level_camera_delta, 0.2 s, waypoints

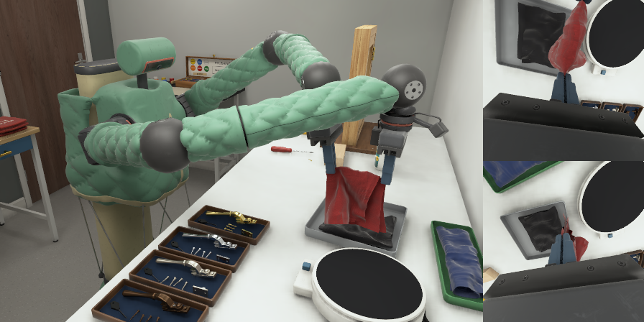R 330 350 739, 0 100 0, -47 0 -88, 2. L 218 351 799, 19 98 -10, -47 0 -88, 2. Base. Camera 558, 0 39 92, 100 0 0

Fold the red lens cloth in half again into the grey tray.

R501500501500500500501 L502500500500500500501 B500500500
